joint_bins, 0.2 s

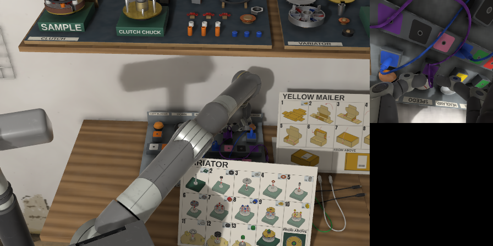R joints 67 69 28 37 -36 85 -162, 531 -633 935, 27 7 -96, 11 99 10, 17, tips 0 -21 157, 30 125 157, 0 19 160, -30 125 157. Torso joints 755. Base. Camera -694 62 2160, 71 -29 -64, -40 -92 -2

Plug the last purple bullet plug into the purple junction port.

128 129 128 129 129 126 129 28 128 128 128 128 128 128 128 128 128 128 128 128 128 128 128 128
